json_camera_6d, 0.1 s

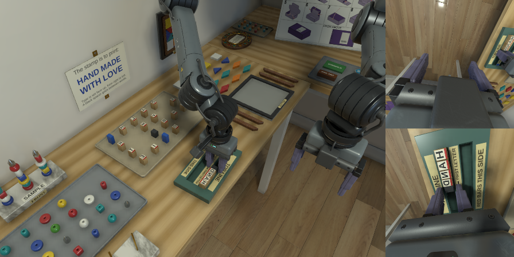R 69 107 856, 0 70 71, -84 -38 38, 30. L 268 100 615, 0 70 71, -80 -43 43, 94. Base. Camera 725, -1 -70 -71
{"right": {"position": [0.069, 0.107, 0.856], "rotation": [-0.543, 0.597, -0.591, -0.840, -0.385, 0.383], "gripper": 0.030}, "left": {"position": [0.268, 0.100, 0.615], "rotation": [-0.604, 0.569, -0.558, -0.797, -0.427, 0.427], "gripper": 0.094}, "base": [0.000, 0.000, 0.000]}

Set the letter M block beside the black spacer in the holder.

{"right": {"position": [0.062, 0.091, 0.848], "rotation": [-0.612, 0.562, -0.556, -0.791, -0.434, 0.431], "gripper": 0.030}, "left": {"position": [0.268, 0.100, 0.615], "rotation": [-0.604, 0.569, -0.557, -0.797, -0.427, 0.427], "gripper": 0.094}, "base": [0.000, 0.000, 0.000]}
